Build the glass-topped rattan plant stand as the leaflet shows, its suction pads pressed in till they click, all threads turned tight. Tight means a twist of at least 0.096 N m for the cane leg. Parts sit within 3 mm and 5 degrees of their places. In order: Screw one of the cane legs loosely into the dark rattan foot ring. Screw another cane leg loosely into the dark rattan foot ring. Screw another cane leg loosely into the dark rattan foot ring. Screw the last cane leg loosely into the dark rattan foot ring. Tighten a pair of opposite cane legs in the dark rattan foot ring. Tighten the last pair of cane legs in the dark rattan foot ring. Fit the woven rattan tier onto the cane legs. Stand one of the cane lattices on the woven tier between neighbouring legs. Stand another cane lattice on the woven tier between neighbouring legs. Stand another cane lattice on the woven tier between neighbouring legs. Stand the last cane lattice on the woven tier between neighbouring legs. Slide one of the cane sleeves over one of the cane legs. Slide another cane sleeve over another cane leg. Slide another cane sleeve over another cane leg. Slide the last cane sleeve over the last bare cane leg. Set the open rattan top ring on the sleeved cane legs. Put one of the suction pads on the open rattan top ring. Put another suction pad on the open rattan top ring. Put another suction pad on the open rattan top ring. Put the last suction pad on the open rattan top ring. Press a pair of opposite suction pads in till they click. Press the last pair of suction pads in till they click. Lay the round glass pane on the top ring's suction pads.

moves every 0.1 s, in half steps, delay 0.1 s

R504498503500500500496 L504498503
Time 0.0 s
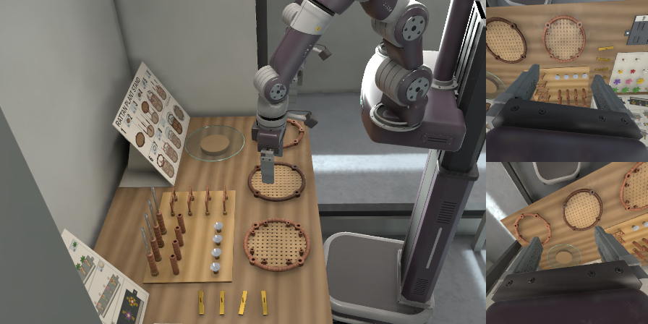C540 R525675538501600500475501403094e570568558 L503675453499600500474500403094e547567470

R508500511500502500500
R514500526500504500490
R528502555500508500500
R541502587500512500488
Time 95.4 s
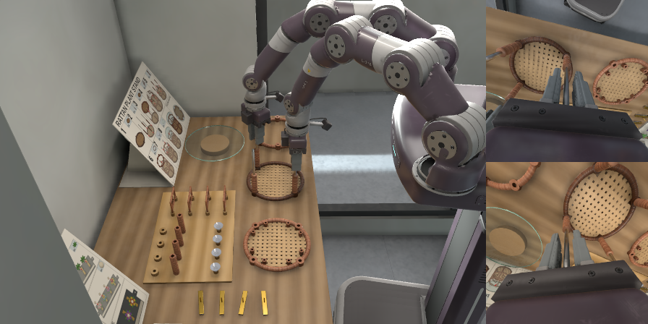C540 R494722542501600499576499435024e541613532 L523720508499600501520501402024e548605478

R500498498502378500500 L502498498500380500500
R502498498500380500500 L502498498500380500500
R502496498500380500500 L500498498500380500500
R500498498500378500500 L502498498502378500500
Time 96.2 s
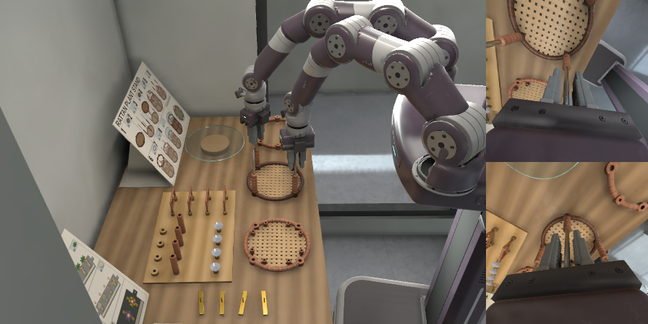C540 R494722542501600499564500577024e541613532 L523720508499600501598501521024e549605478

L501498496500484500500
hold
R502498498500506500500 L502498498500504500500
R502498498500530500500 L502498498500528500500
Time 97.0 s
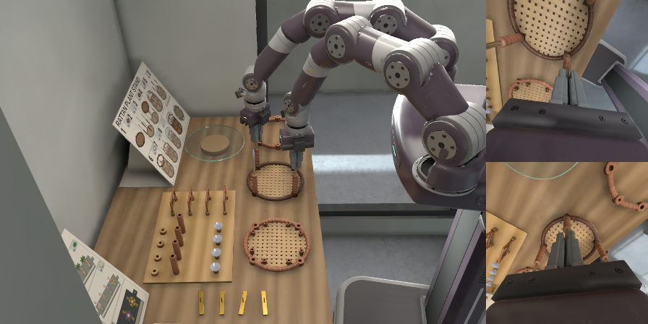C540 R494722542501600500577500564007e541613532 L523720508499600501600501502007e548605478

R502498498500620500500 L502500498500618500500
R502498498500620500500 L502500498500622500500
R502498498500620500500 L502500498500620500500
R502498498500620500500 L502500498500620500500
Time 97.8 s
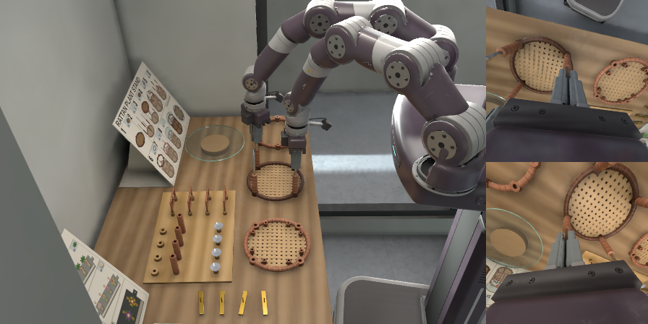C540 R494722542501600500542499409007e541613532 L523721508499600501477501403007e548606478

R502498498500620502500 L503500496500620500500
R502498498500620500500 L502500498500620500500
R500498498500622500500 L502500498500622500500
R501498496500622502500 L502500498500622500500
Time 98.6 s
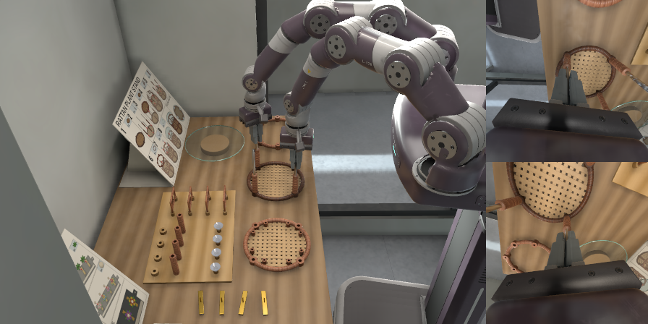C540 R494722542501600500404501473007e541613532 L523721508500600501408499539007e548606478

R500498498500622500500 L502500498500622500500
R500498498500620500500 L502500498500620500500
R500498498500622500500 L502500498500622500500
R502498498500620500500 L501500496500620500500
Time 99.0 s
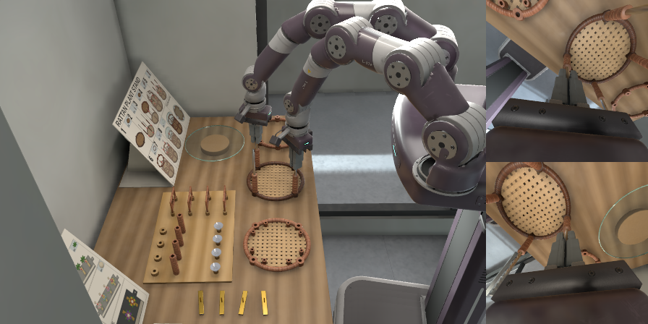C540 R494722542501600500412501547007e541613532 L523721508499600500460499592007e549606478

R502498498500618500500 L500500498500618500500
R500498498500602500500 L500500498500602500500
R500498498500580500500 L502500498500580500500
R500498498500546500500 L502500498500546500500
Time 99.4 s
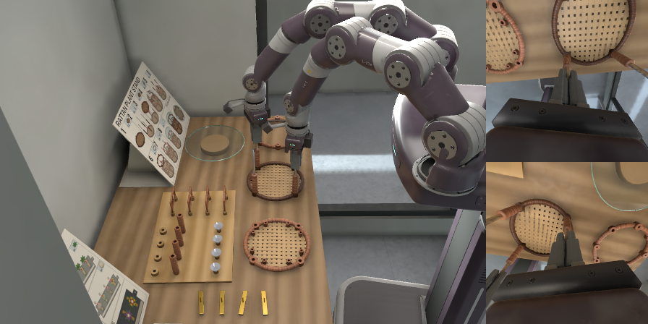C540 R494722542501600500481501598007e541613532 L523721508499600500546500589007e549606478

hold
hold
hold
R502498498500500500517 L500500498500500500517
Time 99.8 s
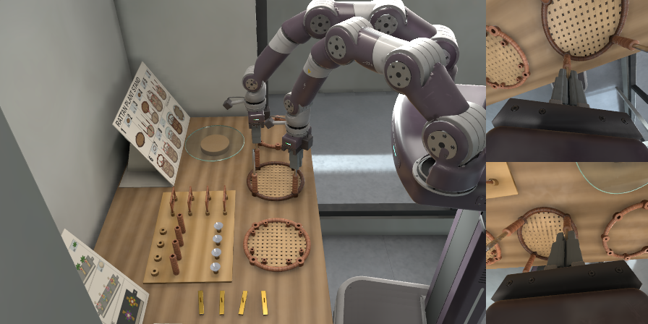C540 R494722542501600500494500600007e541613532 L523721508499600501558500582007e549606478

hold
hold
hold
R503498496500484500500 L502496498500484500500
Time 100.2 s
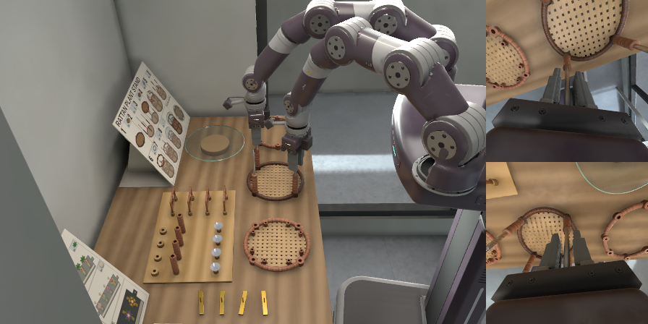C540 R494722542501600500495501600024e541613532 L523721508499600500558500582024e549606478

R503498496500456500500 L502496498500456500500
R500498498500426500500 L502498498502424500500
R500498498500400500500 L500498498502400500500
R502498498500386502500 L501498496500386500500
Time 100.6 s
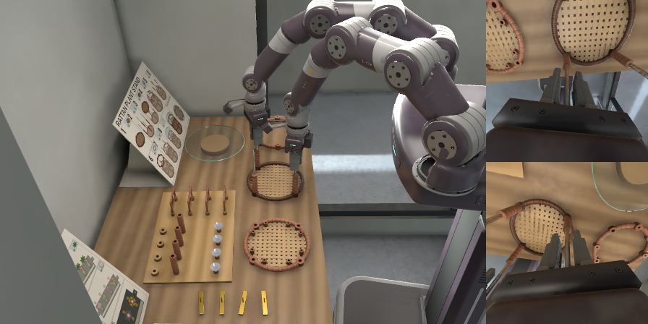C540 R494722542501600499458501591024e541613532 L523721508499600501523499597024e549606478

R502496498500380502500 L502498498500380500500
R502496498502380500500 L502498498500380500500
R502498498502380500500 L502498498500380500500
R502500498500380500500 L500500498500380500500
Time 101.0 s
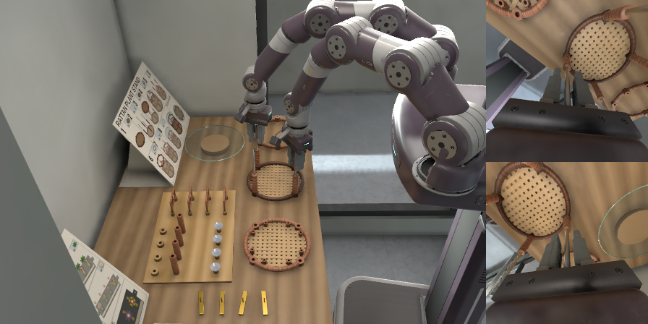C540 R494722542501600500404501527024e541613532 L523721508499600501441499581024e549606478

R502498498500382500500 L502500498500382500500
R502498498500382500500 L502498498500382500500
R500498498500380500500 L502498498500380500500
R502498498502380500500 L503498496500380500500
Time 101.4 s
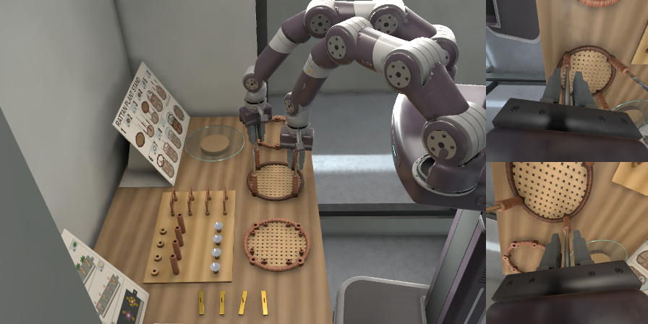C540 R494722542500600499417500445024e541613532 L523721508499600501400499508024e549606478

R502498498502380500500 L503498496500380500500
R502498498500390500500 L500498498502390500500
R502498498500410500500 L500498498502410500500
R500498498500440500476 L502498498500440500476
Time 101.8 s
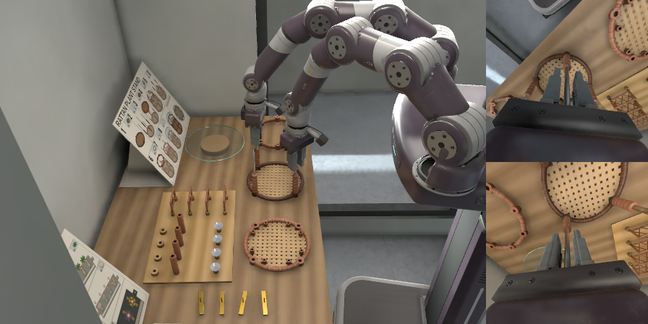C540 R494722542500600499490499400024e541613532 L523721508499600501431500428024e549606478

R501498496502472500500 L502498498500472498500
hold
R502496498500500500500 L500498498500500500500
R502498498500516500500 L500498498500516500500
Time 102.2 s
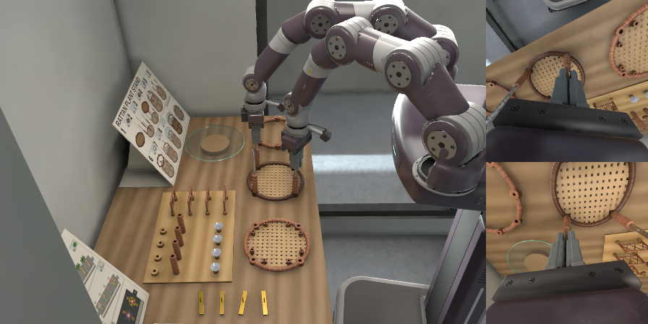C540 R494722542500600500503500400007e541613532 L523721508499600501440500420007e549606478

R502498498500542500500 L500498498500542500500
R502496498500574500500 L502498498500574500500
R502496498500600500500 L502498498500600500500
R503496496500614500500 L502498498500614500500
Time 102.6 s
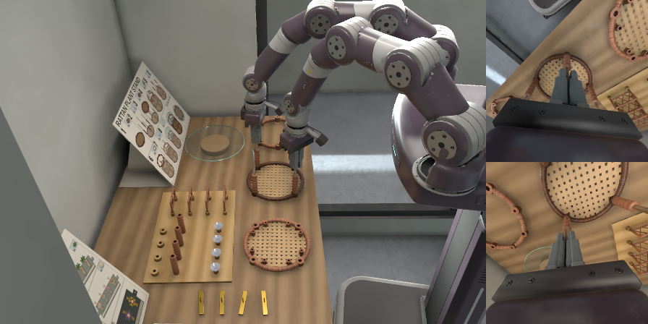C540 R494722542501600500466500406007e541613532 L523721508499600501415500447007e549606478

R503496496498620500500 L502498498500620500500
R503496496498622500500 L502498498500622500500
R502496498498620500500 L500498498500620500500
R500496498500618500500 L500498498500618500500
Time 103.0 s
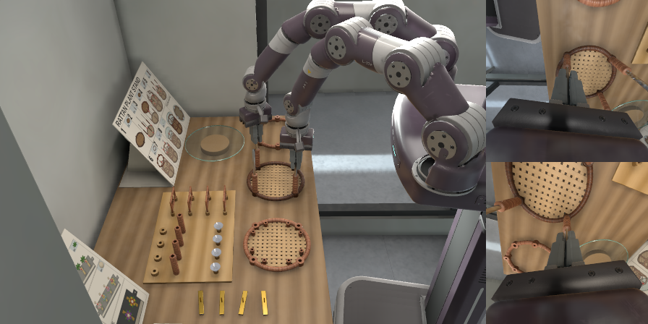C540 R494723542501600500406501465007e541613532 L523721508500600501405499530007e549606478

R501496496500620500500 L500498498500620502500
R501496496500620502500 L502498498500620500500
R502496498500620502500 L502498498500620500500
R502496498500622502500 L502498498500622500500
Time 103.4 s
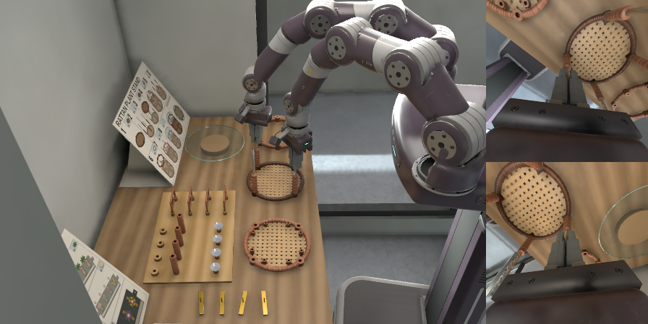C540 R494723542501600500418501557007e541613532 L523721508499600500471499596007e549606478

R500496498500620502500 L502498498500620500500
R501496496500610500500 L502498498500610500500
R503498496500592500500 L500498498500592500500
R503496496500564500527 L500496498500564500527
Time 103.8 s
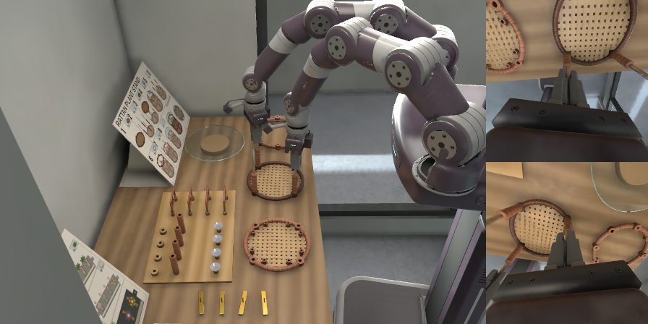C540 R494722542500600500474500597007e541613532 L523721508499600500539500592007e549606478

R505494497500530500500 L502494500500530500500
R503492496500500500500 L502494498500500500500
R503496496500480500500 L502496498502476500500
R500498498499456506500 L500500498501452504500
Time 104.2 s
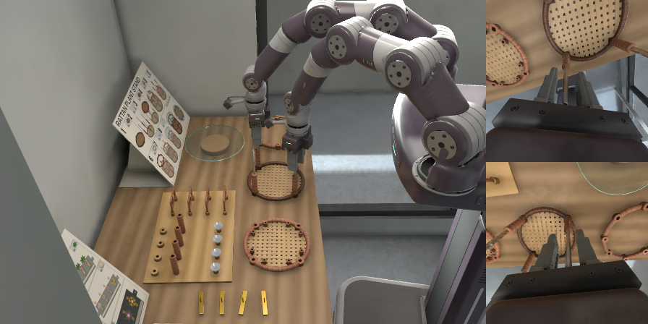C540 R494722542500600500491500600034e541613532 L523720508499600500554500584034e549606478

R502502498496432515500 L500500498503424509500
R502504498488424522500 L501502496503414519500
R502506498481432529500 L502504498501424533500
R502504500477442533500 L504508499498436540500
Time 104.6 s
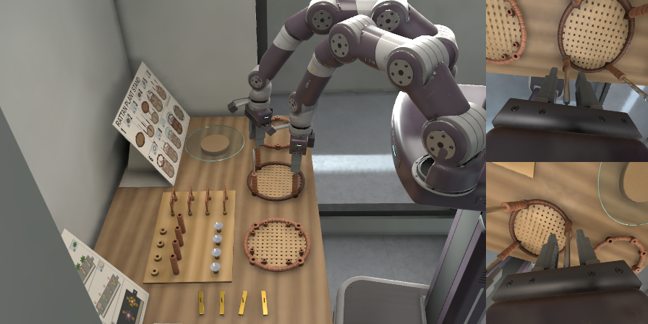C540 R494723542488599489443502582034e544611536 L523721508487599499499501600034e553605479

R502510500475450530500 L502510502495444542500
R500520498476456527500 L500516500494448541500
R498534498481470517500 L498530498493460531500
R500548498491486509500 L498548498495480517500
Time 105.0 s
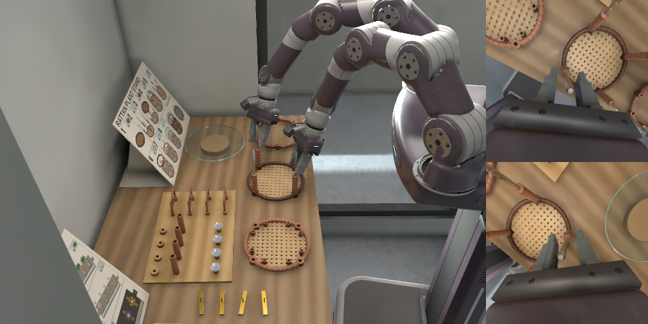C540 R494727542477592469421501561034e547619544 L523725508464592487464499593034e562614483

R501550496 L500554498
R501542496 L501546496
R503526496500500500466 L503530496500500500466
R502510498 L503514496
